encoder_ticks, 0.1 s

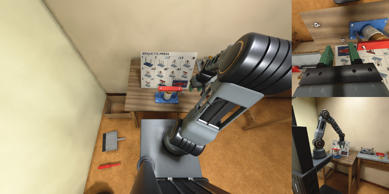R joints 27 13 127 0 40 -29, 371 -155 1024, 0 0 -100, -5 100 0, 44. Torso joints 584. Base. Head 0 62. Camera 4 167 1593, 47 0 -88, 0 -100 0
2350,2191,3495,2049,2508,1713,44,584,0,0,2048,2048,2752

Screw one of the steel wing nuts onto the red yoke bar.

2401,2236,3488,2048,2466,1458,44,584,0,0,2048,2047,2751
